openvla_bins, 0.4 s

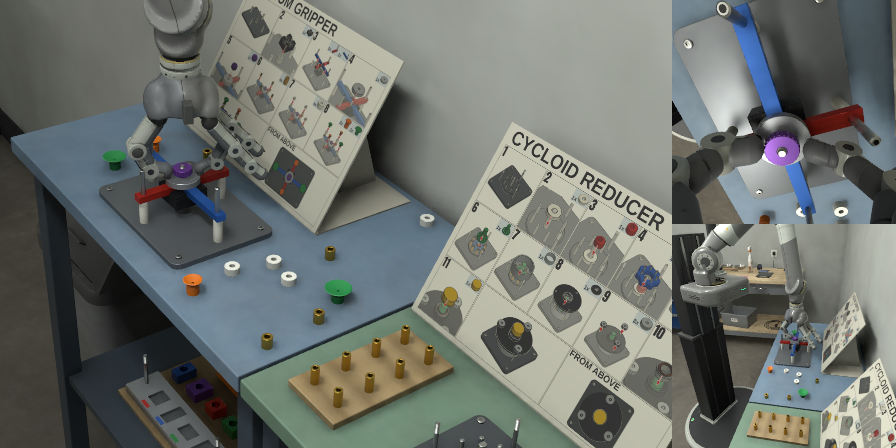R -238 -79 1710, -5 83 55, 96 -12 26, 33, tips 0 -29 158, 30 124 157, 0 27 160, -30 116 164. Camera 962, 5 -83 -55

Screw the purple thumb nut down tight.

128 128 128 128 128 128 39 128 132 128 128 128 128 128 124 128 128 131 126
